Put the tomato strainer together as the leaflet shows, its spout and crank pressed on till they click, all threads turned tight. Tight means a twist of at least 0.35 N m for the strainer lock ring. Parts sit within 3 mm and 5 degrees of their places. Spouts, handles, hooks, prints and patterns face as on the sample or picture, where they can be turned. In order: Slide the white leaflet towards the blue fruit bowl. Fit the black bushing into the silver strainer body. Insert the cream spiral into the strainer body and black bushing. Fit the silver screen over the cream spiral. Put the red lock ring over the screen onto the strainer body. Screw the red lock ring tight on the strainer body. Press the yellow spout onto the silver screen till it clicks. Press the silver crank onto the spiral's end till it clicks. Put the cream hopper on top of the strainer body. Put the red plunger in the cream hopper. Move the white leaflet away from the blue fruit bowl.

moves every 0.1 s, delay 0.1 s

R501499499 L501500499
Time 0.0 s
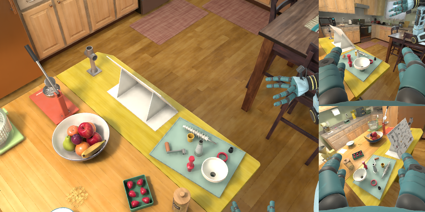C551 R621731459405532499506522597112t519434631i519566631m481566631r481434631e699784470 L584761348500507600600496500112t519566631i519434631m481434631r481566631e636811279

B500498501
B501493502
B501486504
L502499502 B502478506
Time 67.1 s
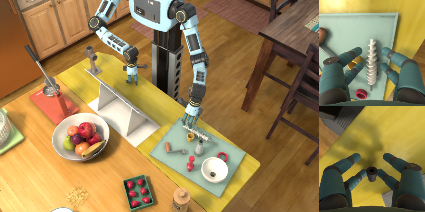C551 R462835576500600500508500400042t519471631i519529631m481517630r481483630e410773631 L544825487488598482556521580036t519526631i519474631m481474631r481527631e560789571

R493465505499519499500e492497504
R491462506499525499500
R490461507499530499500
R489461507499532499500
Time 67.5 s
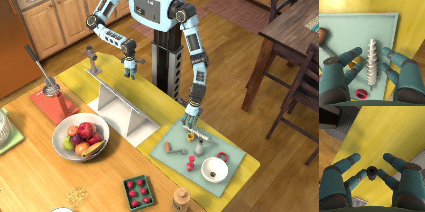C551 R460823577501600499488499401042t519471631i519529631m481517630r481483630e407771633 L544825487488598482556521580036t519526631i519474631m481474631r481527631e560789571

R489460507499533499500e487485500
R489460507499533499500e483476497
R489460507499533499500e481469496
R489461508500533499500e480466497
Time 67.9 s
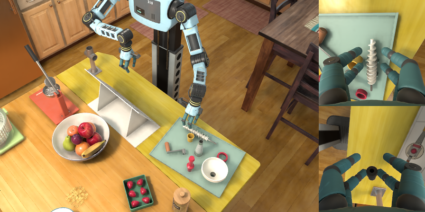C551 R456808579501600496446497416042t519471631i519529631m481517630r481483630e402767634 L544825487488598482556521580036t519526631i519474631m481474631r481527631e560789571

R488461508500533498500e482464498
R488461508500533498500e482463500
R488461507499533498500e484466502
R486465509499533498500e484468506
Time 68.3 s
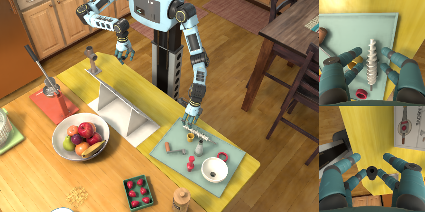C551 R452794581502600495417498444042t519471631i519529631m481517630r481483630e395755633 L544825487488598482556521580036t519526631i519474631m481474631r481527631e560789571

R482471510500533497500e484475511
R475480513500533497500
R470487515500533497500
R465492516500533497500
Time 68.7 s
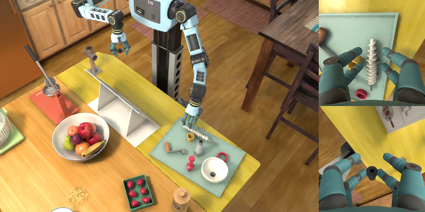C551 R447785584502600493403501477042t519471631i519529631m481517630r481483630e389746637 L544825487488598482556521580036t519526631i519474631m481474631r481527631e560789571

R464495517500533497500
R463497517500533497500
R462497516500532497500
R461497514500532497500
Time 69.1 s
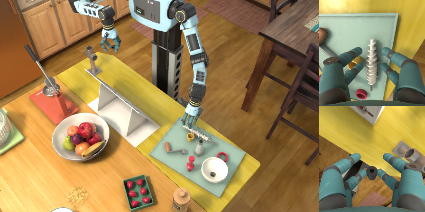C551 R432782590503600491403505522042t519471631i519529631m481517630r481483630e382746649 L544825487488598482556521580036t519526631i519474631m481474631r481527631e560789571

R460497513500532497500
R460498514500533497500
R459499515500533497500
R459500517500533497500
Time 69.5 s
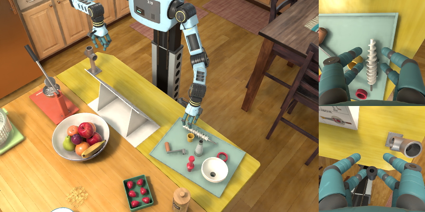C551 R418782595504599490420509559042t519471631i519529631m481517630r481483630e378745662 L544825487488598482556521580036t519526631i519474631m481474631r481527631e560789571

R460501518500532497500
R461502521500532496500
R461502522500532496500
R462502524500533496500
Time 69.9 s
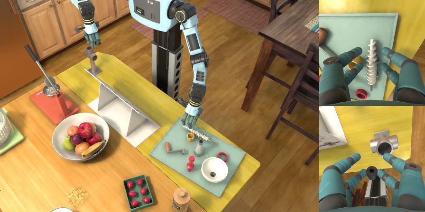C551 R404782601504599488450513585042t519471631i519529631m481517630r481483630e376744676 L544825487488598482556521580036t519526631i519474631m481474631r481527631e560789571

R463503525500532496500
R466505525500532496500
R469509525501532495500
R474515523501533495500
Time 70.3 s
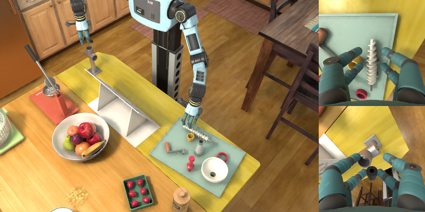C551 R393783609504599486483515597042t519471631i519529631m481517630r481483630e377742691 L544825487488598482556521580036t519526631i519474631m481474631r481527631e560789571

R478521521501533495500
R481527519501532495500
R483531517500532495500
R484533515500532495500
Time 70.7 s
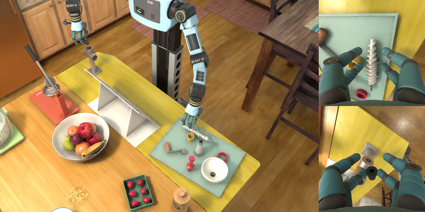C551 R383792617505599485528513595042t519471631i519529631m481517630r481483630e380740701 L544825487488598482556521580036t519526631i519474631m481474631r481527631e560789571

R486533514500531495500
R490528510500527495500
R495523506500523496500
R501516500501516498500
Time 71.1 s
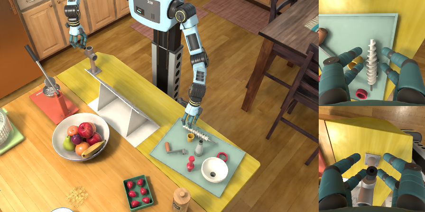C551 R379802621506598483558511581042t519471631i519529631m481517630r481483630e382740706 L543825487488598482556521580036t519526631i519474631m481474631r481527631e560789571

R506509495501509499500
R508504494500504499500
R507501495
hold
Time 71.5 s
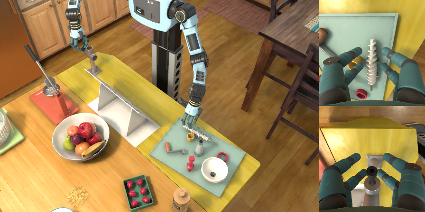C551 R380806619506598483570508571042t519471631i519529631m481517630r481483630e381741705 L543825487488598482556521580036t519526631i519474631m481474631r481527631e560789571

hold
R501499500 L500499501
hold
hold
hold
